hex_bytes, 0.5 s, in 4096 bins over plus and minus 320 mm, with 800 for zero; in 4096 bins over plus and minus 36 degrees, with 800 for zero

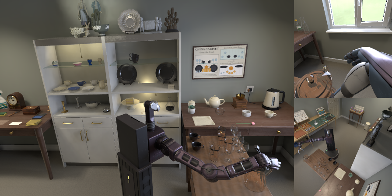R 661 814 997, 8 69 72, 99 -1 -10, 81, tips 13 -13 102, 18 94 102, 4 92 103, -10 94 101, -23 89 85. Base. Camera 1790, -2 35 94, 100 6 0

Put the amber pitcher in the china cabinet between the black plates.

7937F99937EB99583E0008027B07C880083F7D580084D7CE8008467CF7F08387C7800800800
